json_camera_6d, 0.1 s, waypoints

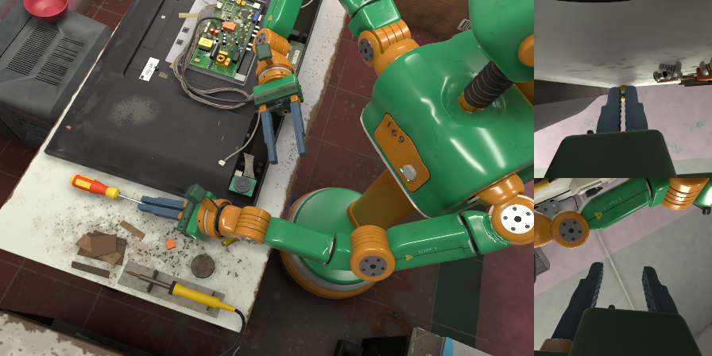R 34 -43 682, 12 91 -39, 93 -24 -28, 40. L -230 50 773, -91 -13 40, -30 87 -39, 4. Camera 771, 11 -39 -92
{"right": {"position": [0.034, -0.043, 0.682], "rotation": [0.353, 0.325, 0.877, 0.928, -0.241, -0.284], "gripper": 0.040}, "left": {"position": [-0.230, 0.050, 0.773], "rotation": [0.299, 0.476, 0.827, -0.299, 0.870, -0.392], "gripper": 0.004}}

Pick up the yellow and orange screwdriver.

{"right": {"position": [0.034, -0.042, 0.682], "rotation": [0.360, 0.325, 0.874, 0.926, -0.237, -0.293], "gripper": 0.040}, "left": {"position": [-0.230, 0.051, 0.772], "rotation": [0.302, 0.476, 0.826, -0.303, 0.869, -0.390], "gripper": 0.000}}
